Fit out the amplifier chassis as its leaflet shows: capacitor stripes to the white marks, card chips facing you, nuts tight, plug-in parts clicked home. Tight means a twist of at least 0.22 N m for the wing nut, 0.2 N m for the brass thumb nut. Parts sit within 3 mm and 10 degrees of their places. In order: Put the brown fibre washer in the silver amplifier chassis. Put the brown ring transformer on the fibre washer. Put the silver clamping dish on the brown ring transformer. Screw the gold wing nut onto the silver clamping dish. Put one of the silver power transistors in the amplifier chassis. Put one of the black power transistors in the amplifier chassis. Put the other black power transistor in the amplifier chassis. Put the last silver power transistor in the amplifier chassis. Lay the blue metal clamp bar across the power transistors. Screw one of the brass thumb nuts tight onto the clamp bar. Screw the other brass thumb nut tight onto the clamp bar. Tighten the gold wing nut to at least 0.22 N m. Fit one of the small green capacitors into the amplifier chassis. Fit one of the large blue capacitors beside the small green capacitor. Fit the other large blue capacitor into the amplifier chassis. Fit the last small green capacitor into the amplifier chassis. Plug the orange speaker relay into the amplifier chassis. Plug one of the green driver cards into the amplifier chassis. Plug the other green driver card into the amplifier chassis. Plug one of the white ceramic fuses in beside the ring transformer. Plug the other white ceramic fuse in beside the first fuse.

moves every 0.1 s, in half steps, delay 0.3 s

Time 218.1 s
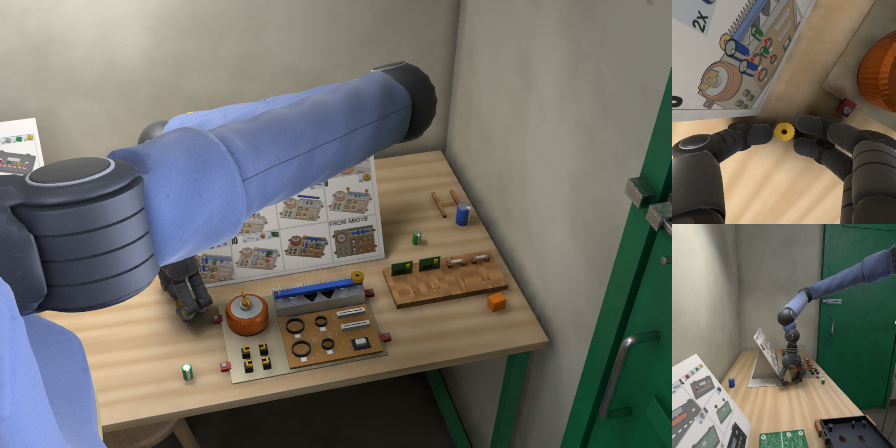C541 R422794530500600500563500422020t500478658i515521660m485520660e520667511

Rt500498500m500495500
Rt500499500i500501500m500499500
Rt500502499i500499499m500499499
R499494498t500505498i500498498m500498498
R499482498t500503499i500499499m500499499
R501466497500498500500t500503499i500498500m500497499
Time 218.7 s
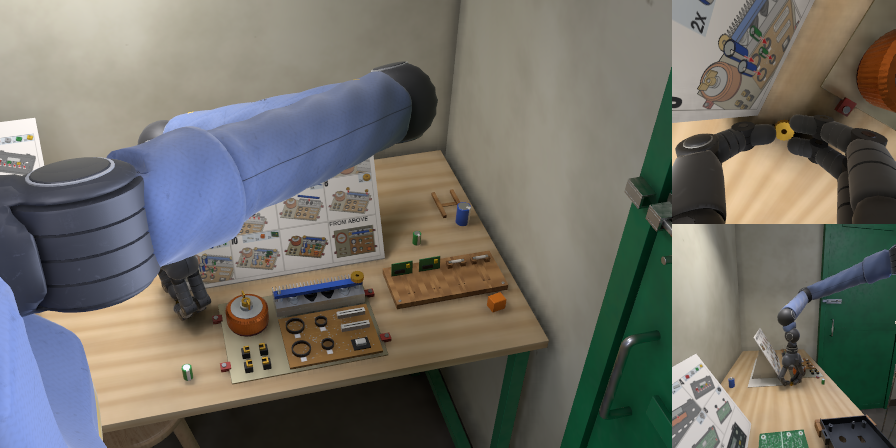C541 R422794530500600500563500422014t500479658i515516660m485515660e520667511

R510448497500488500500
R526436497500474500500t500504498i500496499m500496498
R552436494500452500500
R572444495500432500500i500496498e564454451
R583458493499420498500t500505498m500495498e569458444
